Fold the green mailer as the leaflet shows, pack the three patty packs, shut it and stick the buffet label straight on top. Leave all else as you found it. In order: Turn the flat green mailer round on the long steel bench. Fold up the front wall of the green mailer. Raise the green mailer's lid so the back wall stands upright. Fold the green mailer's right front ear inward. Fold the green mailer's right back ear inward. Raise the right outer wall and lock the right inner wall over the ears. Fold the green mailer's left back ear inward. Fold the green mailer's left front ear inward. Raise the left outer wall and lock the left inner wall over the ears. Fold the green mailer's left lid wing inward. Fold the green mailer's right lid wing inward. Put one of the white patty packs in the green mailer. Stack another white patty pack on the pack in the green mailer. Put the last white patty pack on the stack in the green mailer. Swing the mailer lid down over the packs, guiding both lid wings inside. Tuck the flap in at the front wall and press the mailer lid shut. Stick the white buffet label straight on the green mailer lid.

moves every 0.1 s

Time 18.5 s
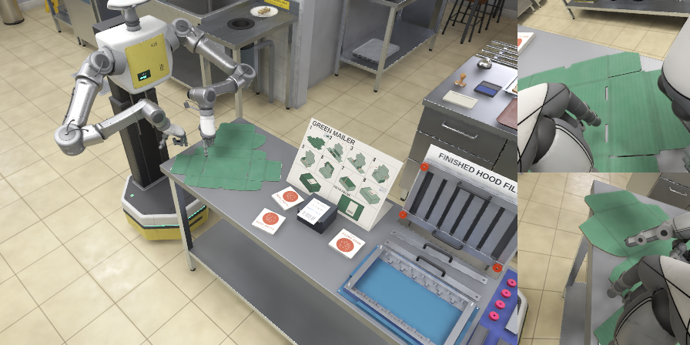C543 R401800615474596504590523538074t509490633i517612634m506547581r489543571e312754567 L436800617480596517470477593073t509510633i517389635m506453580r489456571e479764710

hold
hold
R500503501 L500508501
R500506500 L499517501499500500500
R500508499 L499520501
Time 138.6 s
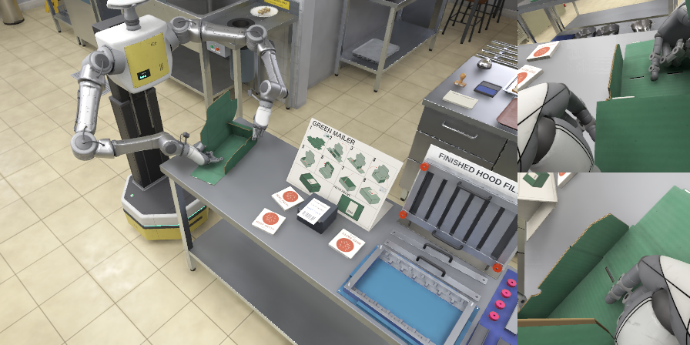C543 R450804612560520578552564443061t510498634i516602636m507547580r489544572e320769573 L494801636474596508506494600027t514481622i517423623m507453579r489456570e497726736

Ri480524486 L497501494499500501500t500497500i499498500m500500501r500500501
Rr500502502 L497500494494500503500t500499500i499495501
L497499496490499504500i499494501
Ri480524486 L499499499486498506500m500500501
L499498500483498507500t501493500i500499500
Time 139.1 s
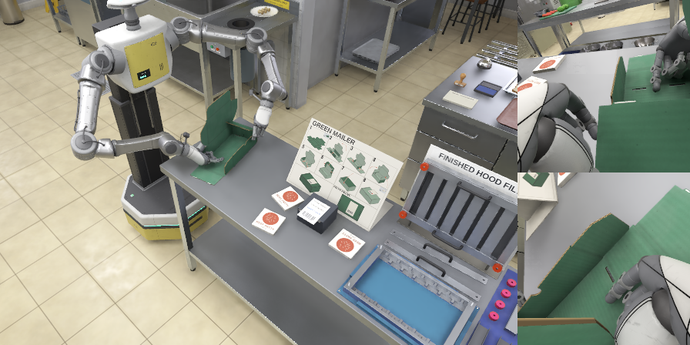C543 R451804612559521578552564443061t510498634i516603635m507547580r489544571e320768573 L493801634470595498506504600035t514486622i516418624m507453580r489456571e496732741

Rt501504500 L499499501481498508500t501492500
Ri480524487 L499499501480497508500t501491500
L500500501480497508500t502489500
L499501501480497508500t502489499
L499501500481497508500t502488499
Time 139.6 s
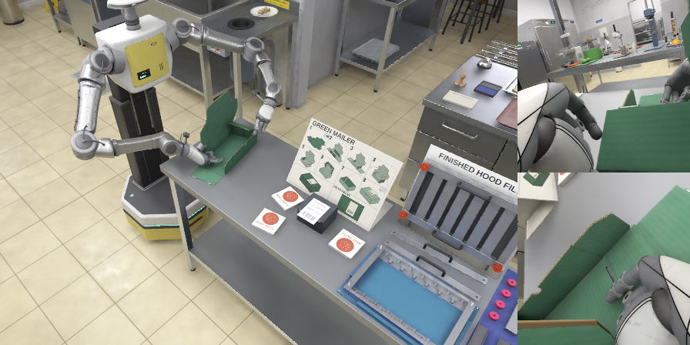C543 R450804612559521578552564443061t510499633i516603635m507547580r489544571e320768573 L494798635458583464500540592034t514485622i516418624m507453580r489456571e491752755

Rt500503501 L499502500480497507500t502487499
Ri480523488 L499502500480497507500
Rt500504501i480522488 L498502501480497507500t502487500
Ri480522489 L498501501480497507500t502487500
L498501501480497507500
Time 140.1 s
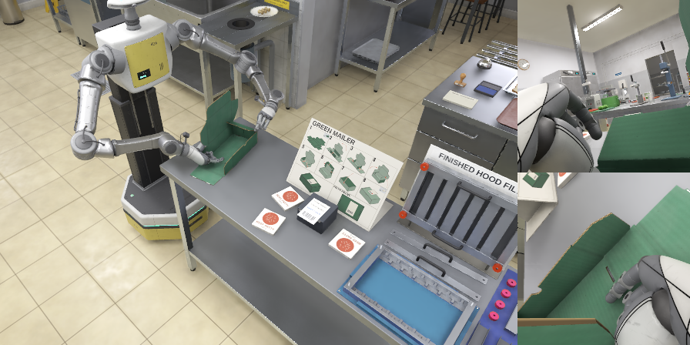C543 R450804612560521577552563443060t510498634i516603635m507547580r489544571e320769573 L495796637453562437491567573030t514481622i516418624m507453580r489456571e479773760

Ri481521489r500501503 L497501500481499504500
Ri483524487 L496502500482502499500
Ri483526486 L495500499483504494500t501493500
L494500499484506491500t501495500
Ri484527485r500501502 L493500498487507489500
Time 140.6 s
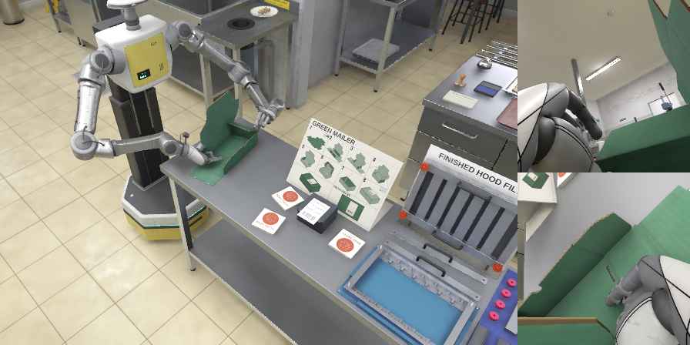C543 R450804612560521577552563443058t510499634i514600637m507547580r489544572e320769573 L495795639452543424499587550025t515476622i516418624m507453580r489456571e472784755

Ri485525486 L493500497491507488500t501497500
Ri486524487r499501501 L492500496498506486500t500498501
Ri486522488 L492500494503506484500t500499501
Ri487520488 L492501493506506483500t500499501
Ri488518489r500501501 L491502493508506483500t500500502
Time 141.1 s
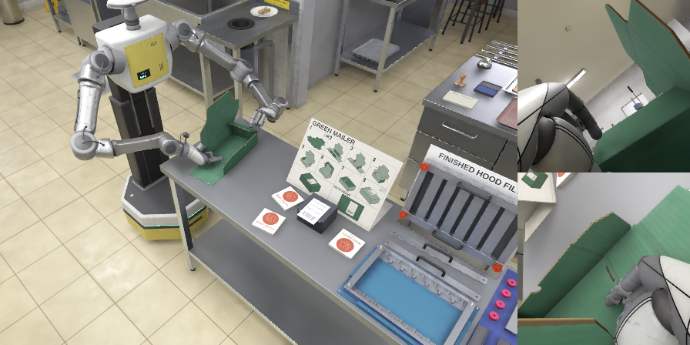C543 R450804612560521577551564443058t510499634i515599638m507547580r489543572e320769573 L493795639456554428527584546026t515477621i516418624m507453580r489456571e476779752

Ri488516489 L491503493509505483500t500500502
Ri488516489 L492502493508505484500t500500502
Ri489517489 L494503494505504490500t500500502
Ri489517489
Ri489517489
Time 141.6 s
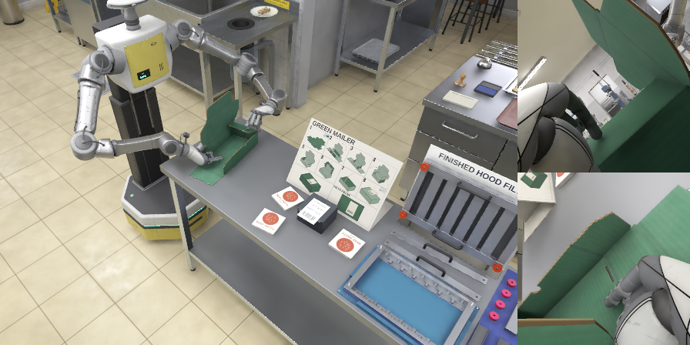C543 R450804611560521577551564443058t510498634i515598638m507547580r489543571e320769573 L491796638466570437548571553030t514482623i516418624m507453580r489456571e482771753

Ri489517489r501501502
Ri490517489 L497502496501501500500t500498500i500502500
L495503495505503495500t500495499i500504499m500500499
Rr501502502 L494504493510505491500t501494499i501506499m500500498r500500498
Ri491517493 L493504493513506488500m500500497r500500497
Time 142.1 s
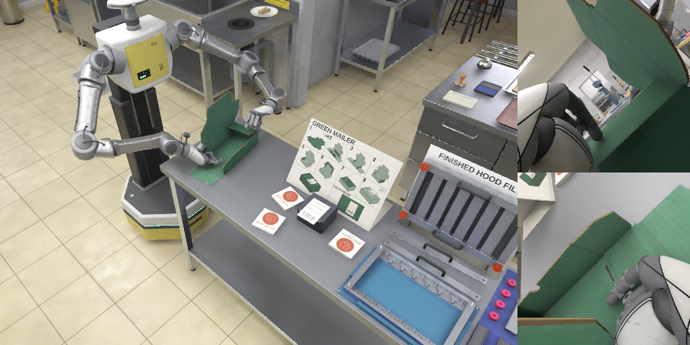C543 R451804612559522578551564443059t510497634i515599632m507547580r489543571e320767573 L490797637469576443554563556029t514483622i517421623m507453579r489456571e484767752

Rt501506501i491518495 L493503493514506487500m500500497
Ri491518496 L493504494514506487500m500500497r500500498
Ri491519496 L493504494514506488500m500500497r500499498
Ri492520496 L493505494514505488500i500499500r500499498
Ri492521495 L494505495513504487500t501492500m500500498r500499498
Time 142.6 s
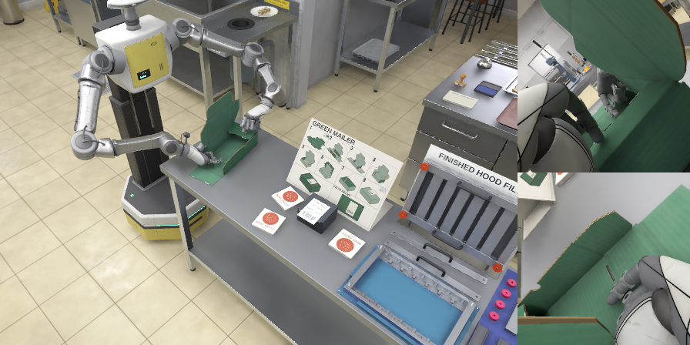C543 R450804612559522578551564443059t510499634i515600633m507547580r489543571e320768573 L489799637483592464569537562030t514484622i517424623m507453575r489456567e491752746

Ri493522495r500502503 L496505496513503487500m500500499r500500499
L497505497512501487500m500500501
Rr500503503 L498505497512501487500t501492499i500501500r500501501
Ri493523492 L499505498512500487500t501492499
Ri493524492 L500506499512500487500m500500501
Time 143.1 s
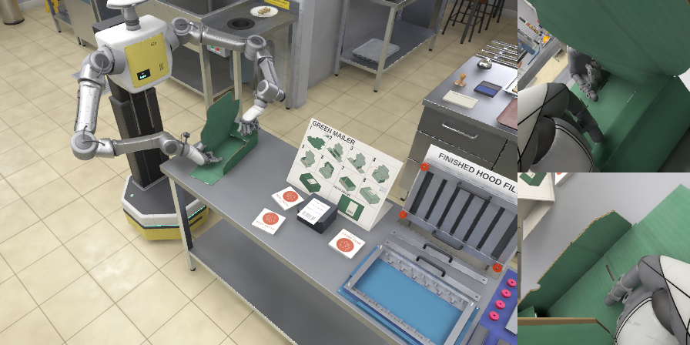C543 R450804612559522578551564443058t510499634i516599636m507547580r489544571e320768573 L489801637507599487577503564028t514482622i517424622m507453575r489456566e495739738

Ri493525491r500502504 L500506500511500487500t500492499i500502499r500500501
L501506501510500488500t501491499i501505499
Ri492526490 L501506502509500489500t501490499i501505499m500500499
Ri491526489 L500506502508500491500t501490499i501506499r500500499
Ri490526488 L500506502507500493500t500490499i501506499
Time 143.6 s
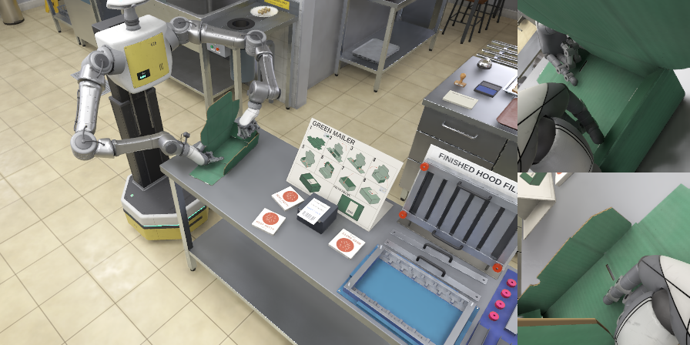C543 R450804612559522578551564443058t510500634i518601637m507547580r489543571e320767573 L490803638525597502575479563022t515478622i518426622m507453575r489456567e496730731

Ri490526488 L500507503505499495500t500489499i501507499m500500499
Ri490525488 L501507504504498497500t500488498i501508498r500499499
Ri490523489r501502503 L501508505504497498500t500487498i501509498
Ri490521489 L502508506504496499500t500487497i501510497m500500499
Ri490519490 L502508507503494500500t500487497i502511497
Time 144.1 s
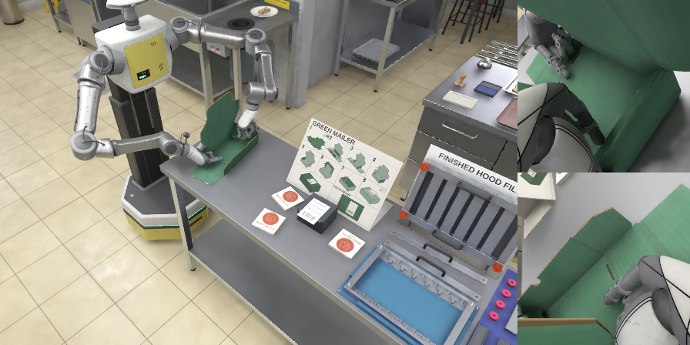C543 R450804612559522578552564443058t510500634i517601638m507547580r489543572e321767573 L490804639531595510571470564018t516475622i518428622m507453574r489455565e496727728

Ri490516490 L502508508503493501500t500488497r500500499
Rt501503501i490515490 L503508508503494501500t500489498m500500499
L503508507503495501500t500489498
Ri490515493r500503504 L503507507501495503500t499491498
Ri491516495 L503506507498495505500t499495499i501508498
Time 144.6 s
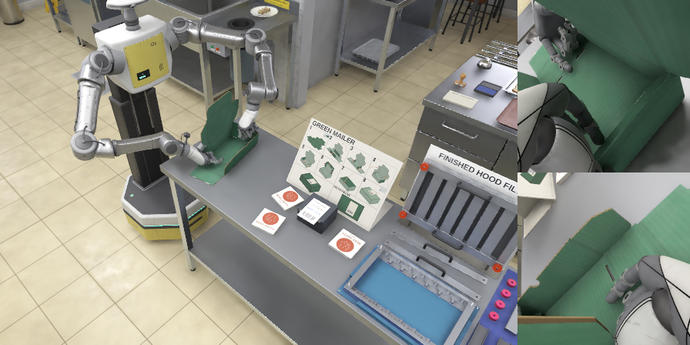C543 R450804612558522578552564444060t510498634i516601632m507547580r489543571e321767572 L490805640526595515566471570016t516472621i518428622m507453573r489455565e496727729

L503505506494495508500t499496500i501507499m500500501r500500501
Ri491517496 L503504504491494511500t498500501i500503500
Ri491518496 L503502503489493512500t498500501m500500502r500501502
Rr500503504 L502501502487493513500t498501500m500500502
L501500501487494514500t500496499i501504499m500500502r500500502
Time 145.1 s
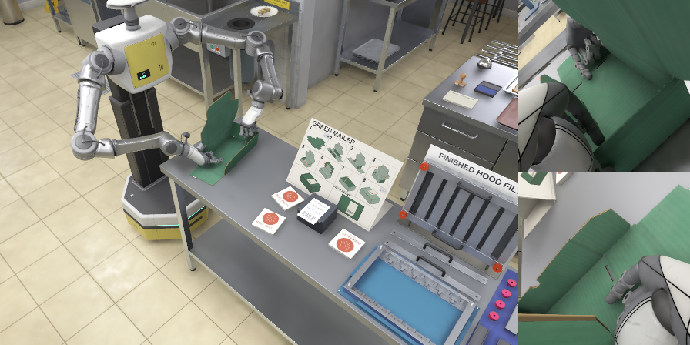C543 R450804612559522578551564443060t510498634i516601634m507547580r489543571e320767573 L489805640507600499561496579015t516472622i518428622m507453575r489456566e496736741

Rt501504500i491519495 L501500501487494514500t500496499r500500501
Rr501503504 L501499500487494514500i500504500m500500501
Rt500503500 L501499499488494513500t500495500i500504500
L501501499492496508500t500493499
Ri492521493 Lt501491498i501504499m500501499
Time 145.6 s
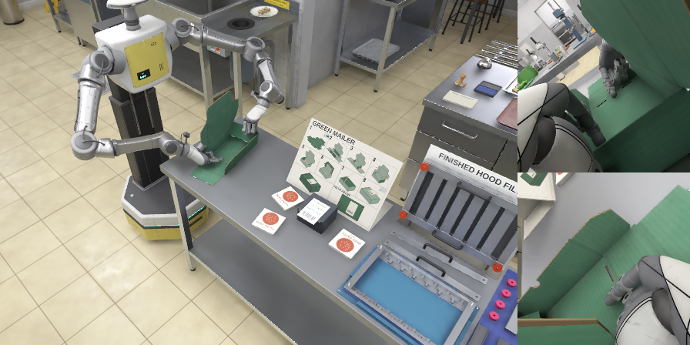C543 R450804612559522578551564443059t510499634i515600636m507547580r490543571e320767573 L489803640487597479552525582016t516473623i518431623m507452576r489456567e492748750

Ri492522493 Lt501489497i501504498r500500499
Ri492523492 Lt501488497i501505498
Lt501488497m500501498
Ri492525490r500503503 Lt502487497i501506498
Lt502486496r500500499
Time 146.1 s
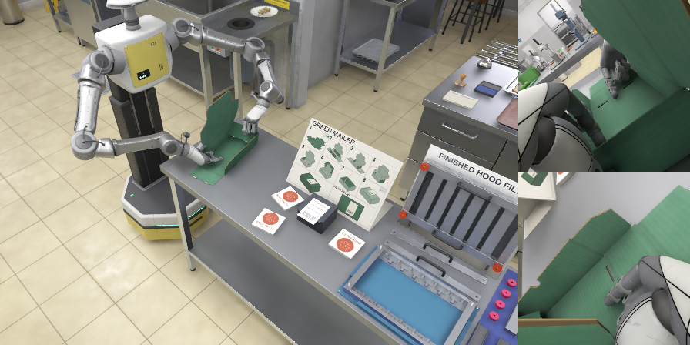C543 R450804612559522578552564443058t510499634i516599637m507547580r490543571e320767573 L489803640488597478552525582015t516473622i519432622m507452576r489456567e492748751

Ri492526489 Lt502485496i501506498m500501498
Ri492526489 Lt502484496i501506498r500499499
Ri492527489r500503504 Lt502483495i501507497m500501498
Lt502483495m500501498
Rt500503501 Lt502482495i501507497r500500499
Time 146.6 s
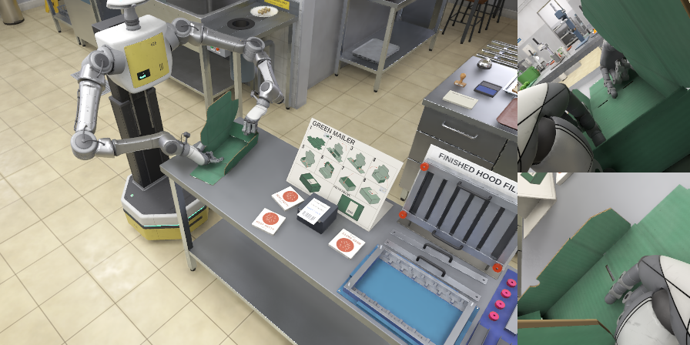C543 R450804612558522578552564443059t510499634i517601635m507547580r489544571e321767572 L489803640488597478552525582014t516473622i519434622m507451575r489455565e492748750

Rt501504501i492527490 Lt503481495i501508497
Lt503480494i501508496m500501498
Ri492528490 L500505500504500499500t503480494i501509496r500500499
L501508500508499496500t503479493
Rt500503501i491528489 L501510501511499494500t503479493i502510496m500501498
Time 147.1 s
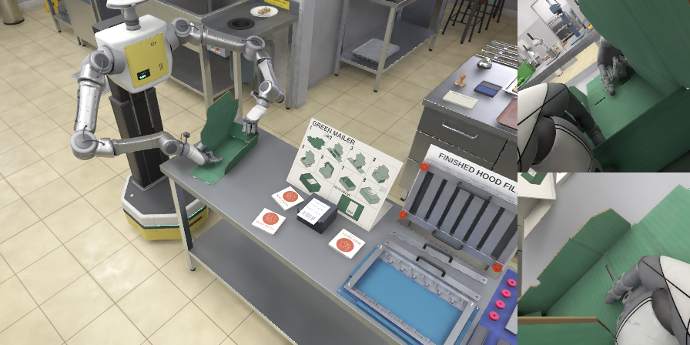C543 R450804612559522578552564443059t510500634i516602636m507547580r489544572e320767573 L489804640491598483552519583013t516471622i519435621m507450574r489455564e493745749

L502512502512499494500t503479493i502510496
Rt500502500i491529487 L502514504513499494500t503479493i502511496r500499499
L503516505513499493500t503479493m500501498
Rt500501500r501502503 L504518506513500493500t501481493i502514495
Ri491527487r501501503 L505520508514500493500t501481493m500501498r500500499
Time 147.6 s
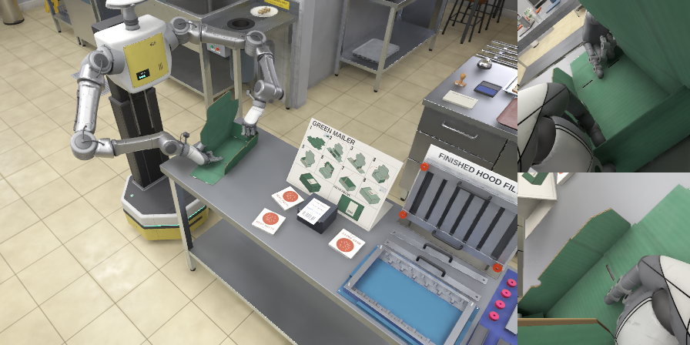C543 R450804612559521578552564444058t510500634i516602637m507547580r489544572e321767573 L490805641502600501553498585009t517468622i519434619m507451572r489454563e496735740

Ri492525488 L505520509514499493500t501481493i502515496
Rt500500499i492524489 L506520511514499492500t501480493
Ri492522489 L507520512511499494500t501479493i502516498m500500499
Ri492520490r501502502 Lt501479492r500499499
Rt500500501i492518490 Lt502478492m500500499
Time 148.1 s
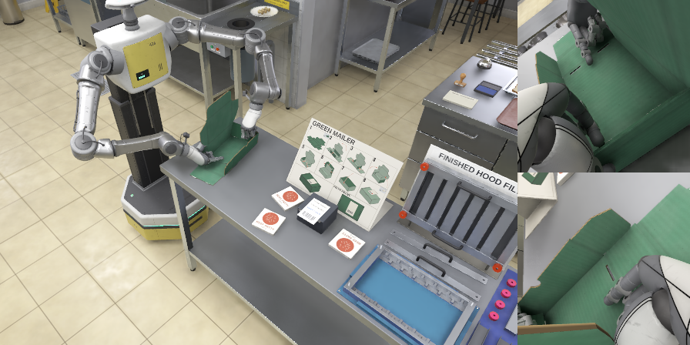C543 R450804612559521578552564444059t510499633i516600637m507547580r489543572e321767573 L490806641512598518551478583009t517467621i519434615m507452569r489454562e496729733

Ri493516490 Lt502478492
Rt500501501 Lt502478492
Lt502477491i503518498m500500499
Ri492515496 Lt502477491r500500499
Rt500503500i492516496 Lt502477491i502518497
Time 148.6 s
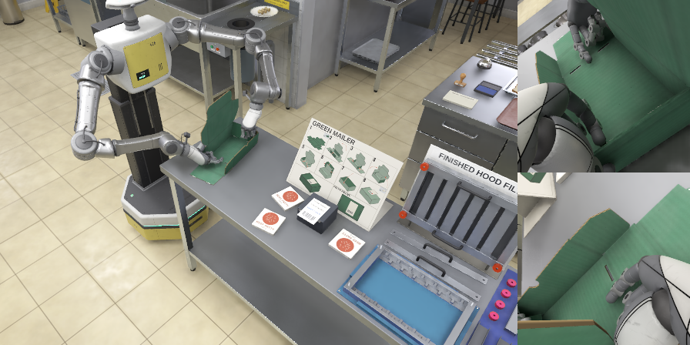C543 R450804612558521579552565444061t510497634i517601632m507547580r490543571e322767573 L490806642512598518550478584009t517467621i523433616m507452568r489453561e496729733

Ri492517497 Lt502477491i500519496
Rr500503504 L506518509503501499500t502477491
Ri492518496 Lt502477492
Lt502477492
Ri492519495 Lt502477492
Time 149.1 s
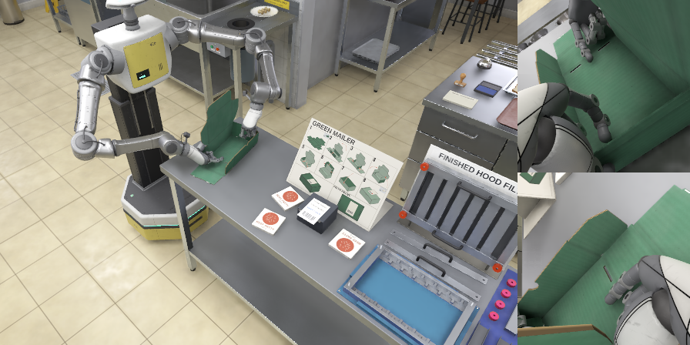C543 R450804612559521578551565444059t510498634i516601635m507547580r490543571e321768573 L490806642512598519549478584009t517467620i528433619m507452568r489453560e496729733

Ri492520494r499504504 Lt502477492
Lt502477492
Ri492522493r499504505 Lt502477492
Ri492523492 Lt502477493
Rt500502501 Lt502477493
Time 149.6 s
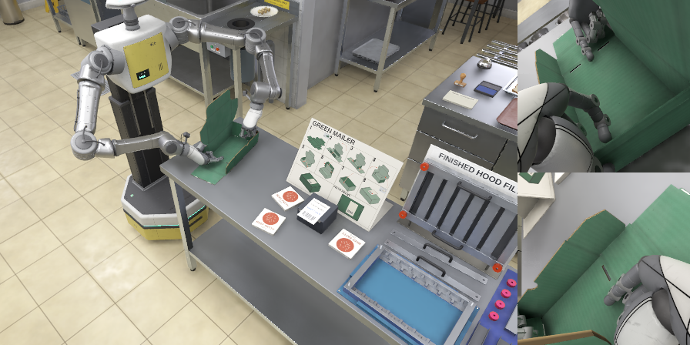C543 R450804612559521578551565444059t510499634i516600637m507547580r489544570e321767573 L491806643512598519549478584009t517467620i528433619m507452568r489453560e496729733

Ri491524491 L503515507502502500500t501485496i494517495
Ri491525491r501503505 L502511505499502501500t500497499i498503499
Rt500502500i491525490r501503505 L502507503496501502500t500501500i501500500
Ri491526490r501503505 L501502502495501503500i504499500
Ri492527489 L499498501494500504500t500501500
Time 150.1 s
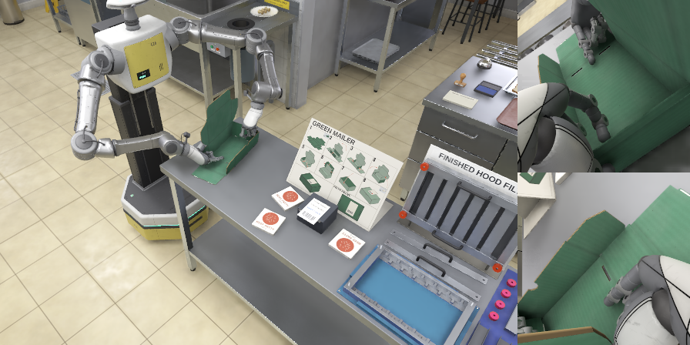C543 R450804612559521578551565444058t510499634i516599637m507547580r489544571e321767573 L490806643509599514550484585012t517469620i528432619m507451568r489453560e496730737

Ri492528488 L499495500491499506500i501500500
Ri492528487r500503505 L500494500489499508500t499506501i498494502m500501505r500502504
Ri493527488 L502494500486498510500t499507501i495491503r500502505
Rt500501500i493525488 L503495501485498511500t499506501i495492503
Ri493523489 L504496502484498512500t499502501i496495502
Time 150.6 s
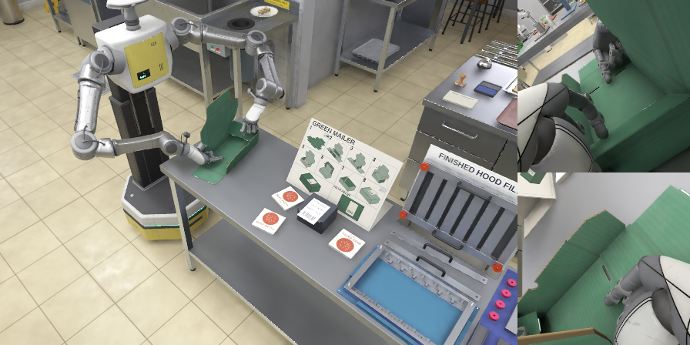C543 R450804612559521578551565444058t510499634i516599638m507547580r489544572e321767573 L490803642495600493548509587023t515476621i524423622m507452573r489455565e495739748

Ri494521490 L505497502484498512500t500499500
Ri494519490r500503504 L505498502484498512500i499500500
Rt500501500i494517490 L505498501484498512500i499501499
Ri494516493 L504497502483498513500i500502499
Ri494517495 L504497502483498513500t500499500i496501500m500501507r500501506
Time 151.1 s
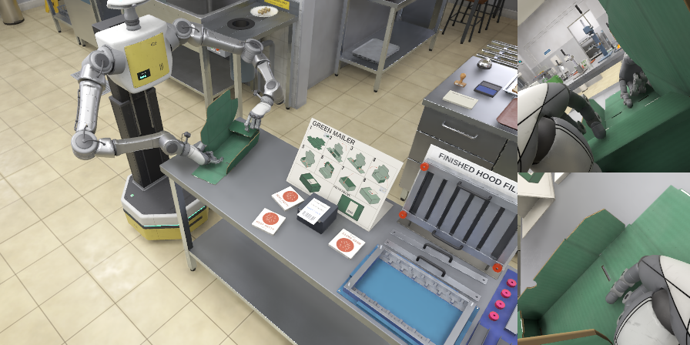C543 R451804612558522578551565444060t510498634i516600632m507547580r489543571e321767572 L491800642475590464540543581024t515476621i522421622m507452573r489455565e489755758

L505498502484498512500t500496500i495502500m500501505r500501505
Ri493518497 L504498502484498512500t500495500i496503500m500500501r500500501
Ri493519497 L504498502484498512500t500495500i499503500m500500497r500500497
Rt500502501 L504498502485497513500t500502500i500499501m500500499r500500499
Rt500503501i493519495 L505499500489495513500t499504500i499497501m500500504r500500504
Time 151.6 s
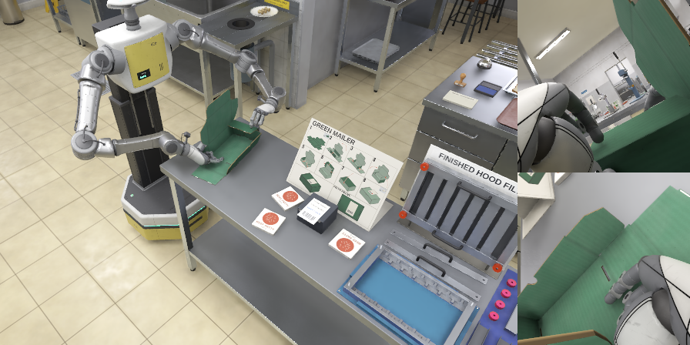C543 R451804612559522578551565443060t510498634i517601635m507547580r489543571e321767573 L493797643460569440525572565019t516474622i518424623m507453576r489456567e480772761

Ri493520494r500504505 L506501499494493513500t499505501r500500504
L507501497500491513500
Ri493521493 L508501496504489514500
L509502495506488515500
Ri492522493 L509503496506487515500
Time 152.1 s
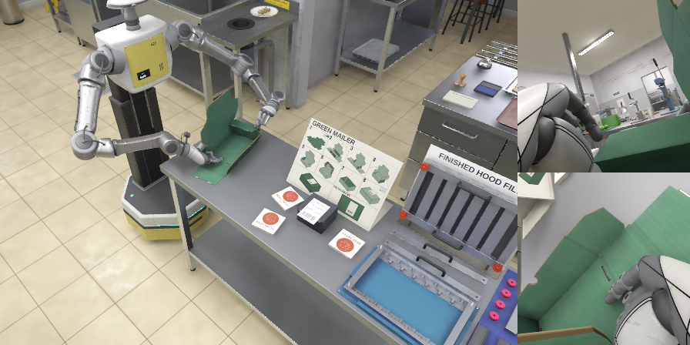C543 R450804612559522578551565443059t510499634i517601636m507547580r489543571e321767573 L496797642455558432499575566026t515480623i517421623m507453580r489456571e476777763

Rt500502500 L509502496507487514500t500499499
Rr500504504 L509503496507487514500t500498499
Rt500501500i492523491 L509502496507488514500t500498499
L507503497506489513500t500497500
Ri492524490 L505502498
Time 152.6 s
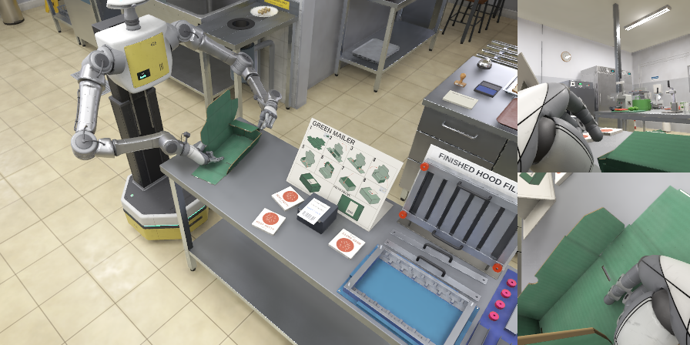C543 R450804612559521578551565443059t510499634i517601636m507547580r489544571e321767573 L501797641456555429463561570025t515479622i517421623m507453580r489456571e475777767

hold
Ri491524490 L500500499500499500500t500498500
Rt500501500i491524491
Ri490525491
Rr500503505 L500500498
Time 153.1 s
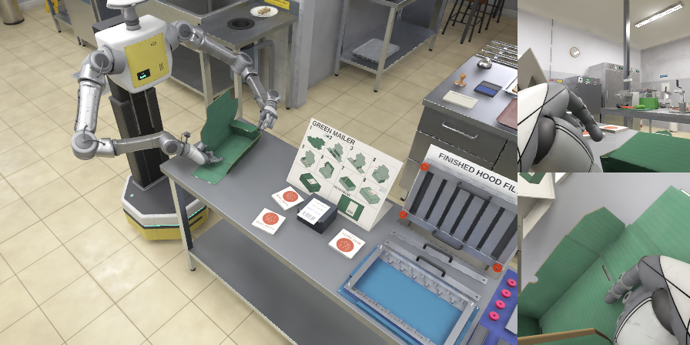C543 R450804612559522578551565444060t510499634i517602636m507547580r489544571e321767573 L502798641456554428460560570024t515477622i517421623m507453580r489456571e474777768

Ri490525490
Ri490526489
L500500498
hold
Ri490527489
L500501498
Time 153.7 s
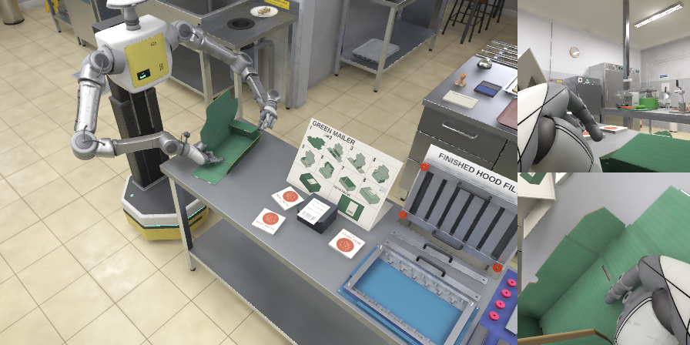C543 R450804612559522578551565443060t510499634i517602636m507547580r489544572e321767573 L502797641456554428460560570024t515477622i517421623m507453580r489456571e475777768

Ri489527488r500503504
Rt500501500i489528488 L500501497505501500500
Rt500501500 L500502495512501499500
Rt500501500i489528488 L501502494517500498500
Rt500501500r499502504 L501502494518500498500
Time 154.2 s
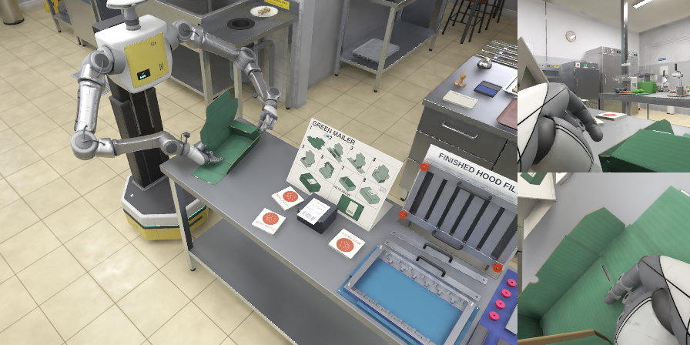C543 R450804612559521578551565443060t510499634i517602636m507547580r489544572e321767573 L501798639456564437462550578023t515477622i517421623m507453580r489456571e481768767

Rt500501500i489529487 L501502494518500498500
Rt500501500 L501502494519501498500
L501502495519501498500
Ri487529487r500503504 L501502495518501498500
L501503496518501499500
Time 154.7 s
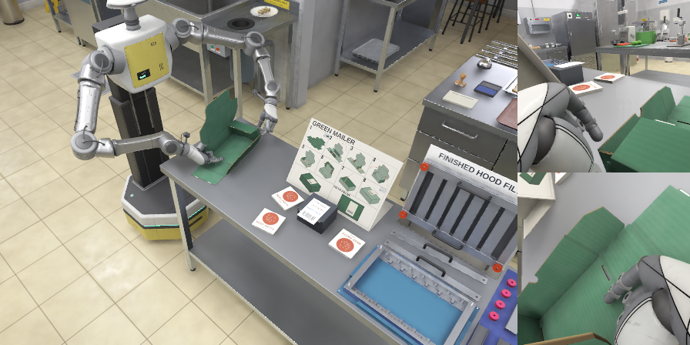C543 R450804612559521578551565443060t510498633i517602636m507547580r489543572e320768573 L502800638457580458463527589024t515477622i517421623m507453580r489456571e493743759

L501504496519501501500
Rt500502501 L501504497519501502500
Ri486528487r501503503 L500504497518501502500e506467466
L500504497518501502500t500500501e503473466
Ri486527487 L500505497519501503500t500500501
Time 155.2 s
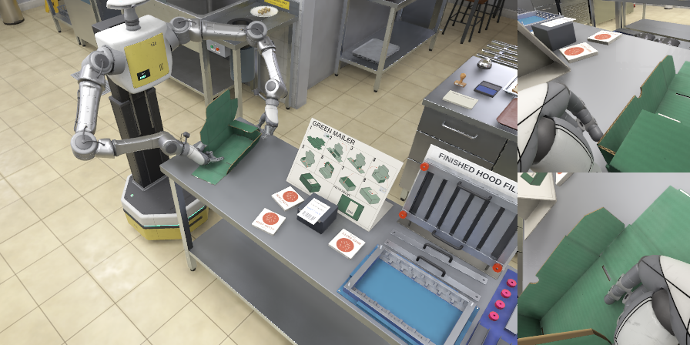C543 R450804612559521578551564443060t510498634i516602637m507547580r489544572e320768573 L502803638454588489464493593024t515477622i517421623m507453580r489456571e497724744

Rt500502500i487526487 L500505497519501503500t500501500
Ri487525487r500502503 L499505497518501503500t500500499
Ri487524487 L497503498510505501500
Ri488523488 L494500500500509500500
Ri488521488 L492499502493511501500t500499500
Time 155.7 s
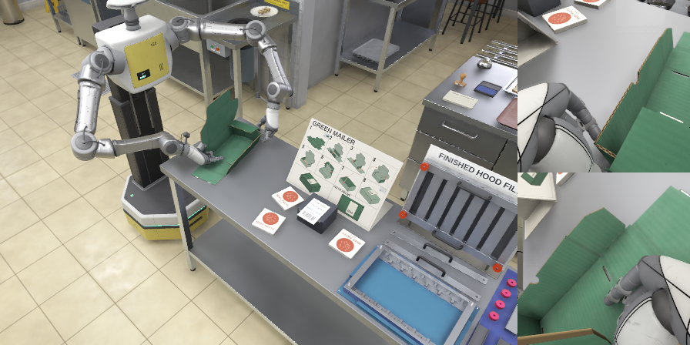C543 R451804612559521578552564443059t510499634i516600637m507547580r490543571e320768573 L501804639451587510471473592024t515478622i517421623m507453580r489456571e497718731

Ri488519489 L491498502490512501500t500499500
Ri489517489r499502504 L490499502490512501500
Ri489516489 L490499502490512501500
L492499501493508501500
L496500500497504501500
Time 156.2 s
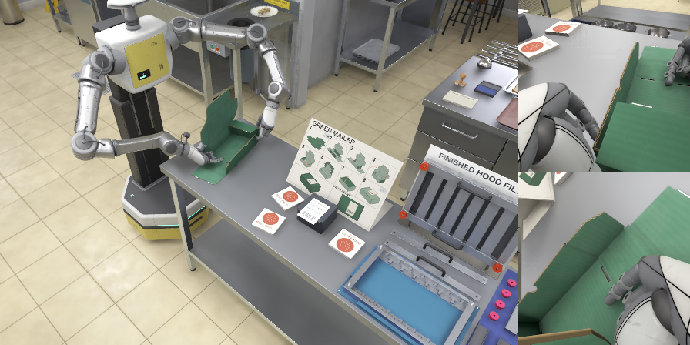C543 R451804612559521578551565443060t510498634i516600634m507547580r489542571e320768573 L497803640452588506490488599024t515477622i517421623m507453580r489456571e497725738

Ri489516493 Li500501500
Ri489517495
Ri489518496r500504504
Ri489519496 Lt500500501
Ri489520495
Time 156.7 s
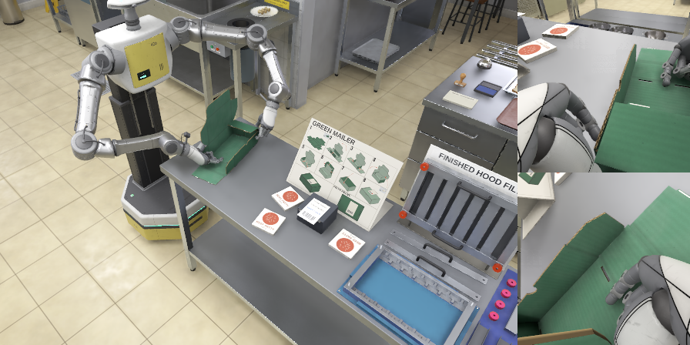C543 R450804612559522578551565443060t510498634i515600634m507547580r489543571e320768573 L497803640451587506491489599024t515477622i517421624m507453580r489456571e497725738

R496519501 L497501497i500501500
R496520501i490521494 L495501495500499500500
R496521501i491522493 L493501492t500499500
Ri491523493 L492501490
Rt500503501i491524492r500503505 L493501490t500503500i500497500
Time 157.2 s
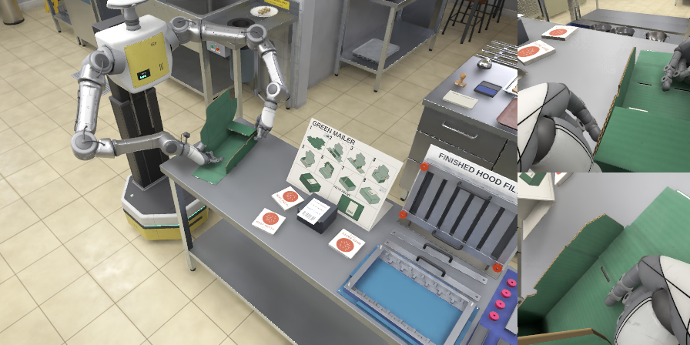C543 R450804612559521577551565443059t510498634i515599636m507547580r489543571e320768573 L495803638452587505490489599024t515478623i517421624m507453580r489456571e497725736

Ri491526491 L495502492499499501500t500502500
Rt501504501i492528490 L497501494496499501500t500499499
Ri492529489 L497500496491499501500
Ri492530488r501504505 L497499497486499502500t501495500
L498498499483499503500t501493500
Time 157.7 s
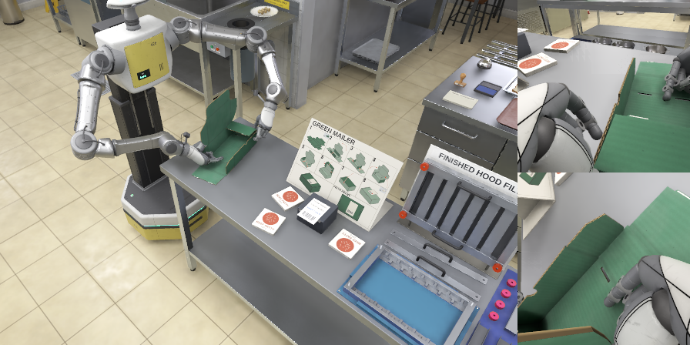C543 R450804612559522578551565443059t510498634i515598637m507547580r489543571e320767573 L494802636451587497491498600035t514487622i517418624m507453580r489456571e496730740

Ri492531487 L498499500481499503500t502491500
R497521501 L498499500480498503500t502490500
Ri494529487 L498500500480498503500t502489500
Ri494527488 L498500499480498503500t502488500
Ri495525489 L497501499480500501500t502487499
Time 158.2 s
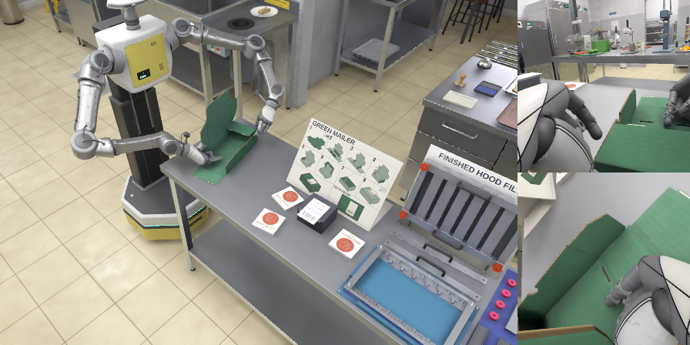C543 R450804612559522578552564443058t510499634i515598638m507547580r489544572e321767572 L494799637448578467489533594034t514486622i517418624m507453580r489456571e492748754

Ri495523489r500503504 L496501499482502498500t502486499
Ri495521490 L495501498484504494500t502487499
Rt500502500i495519491 L493500497485506491500t502488500
L492499497486507489500
L492499498488508488500
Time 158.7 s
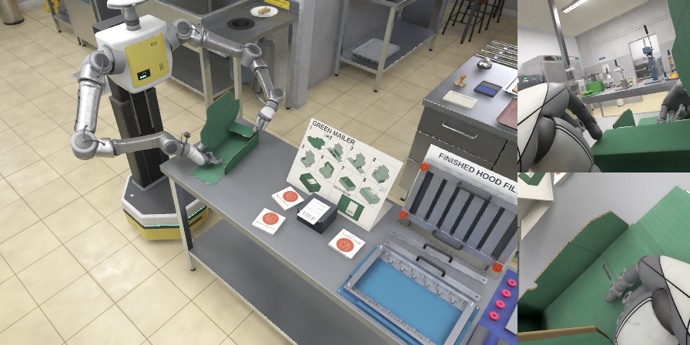C543 R450804611559523577550564442059t510499634i518602633m507547580r489543571e321767572 L494798637453573450504558582026t515478622i517418624m507453580r489456571e487760758

Ri493517495 L493500499490509487500t501494500
Ri492518495 L493501499491510487500
Rr500504505 L493501498493512487500t501496500
Rt500501500i491518496 L492501498496513486500
Rt500500499 L493502497497513486500t501497500
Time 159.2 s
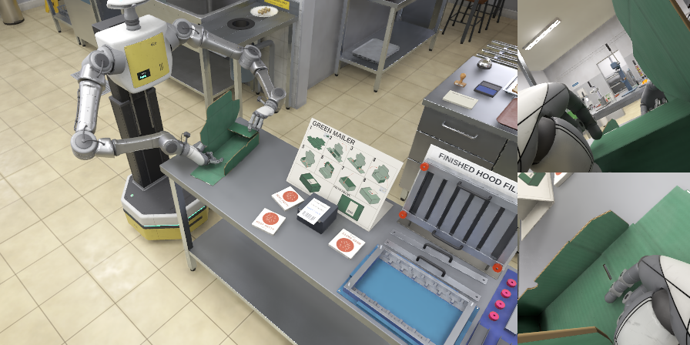C543 R450804611559523577550564442059t510500634i518602634m507547580r489543571e320767573 L491798638462577448534564569026t515477622i517418624m507453580r489456571e487761755

Ri491519495 L493502498497514486500t501498500
Rr500504506 L493503498497514486500
Rt500500501i490521493 L493503499497514486500t501498500
Rt500499501 L495502499498510490500
Ri490522492 L497502498500505495500
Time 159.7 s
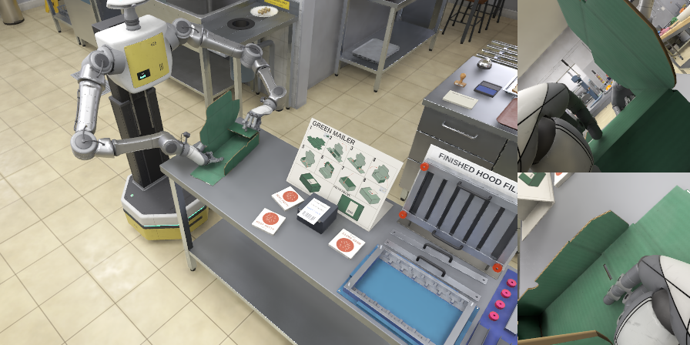C543 R450804611559523577550564442059t510498634i517600637m507547580r489543571e320767573 L489798639470582452562555556029t515480622i517418624m507453580r489456571e489757750

Ri490523490
Ri489523490 Lt501496500
Ri489524490
Rt500501500 L499502497501500499500
Ri488524490 L498503496503500496500
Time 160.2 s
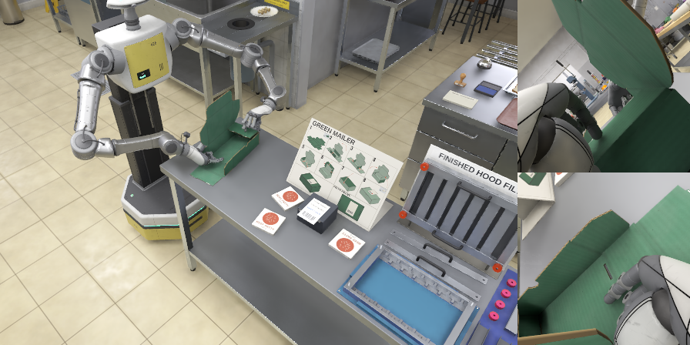C543 R450804611559523578551564443060t510498634i517601636m507547580r489543572e321767572 L489799639472584453564553556029t515480622i517418624m507453580r489456571e490756750

Rt500502500r500504505 L496503494506500493500
L495504494509501491500t500497501
Ri487525489 L495505493511501489500i499500500
L496506494513501488500
L496505494513501487500t501495500
